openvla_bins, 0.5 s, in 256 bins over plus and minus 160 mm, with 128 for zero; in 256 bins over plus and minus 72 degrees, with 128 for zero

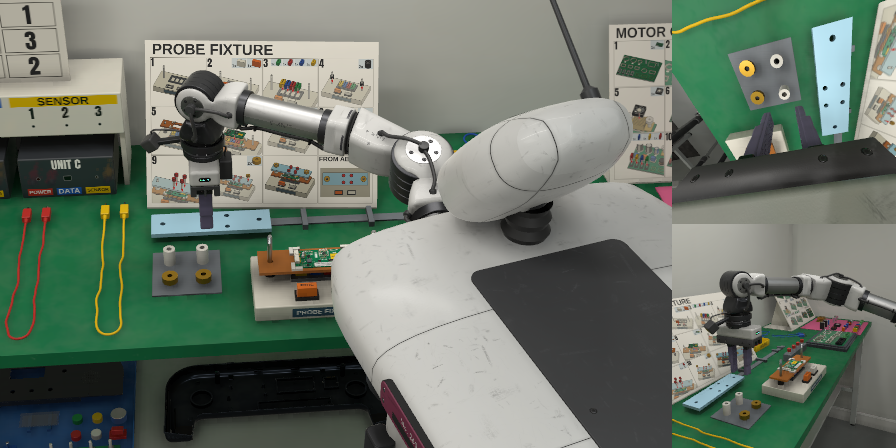R -215 -16 1858, -3 81 59, -12 -59 80, 32. Camera 1205, 3 -80 -60

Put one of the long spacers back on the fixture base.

120 156 151 128 128 128 74
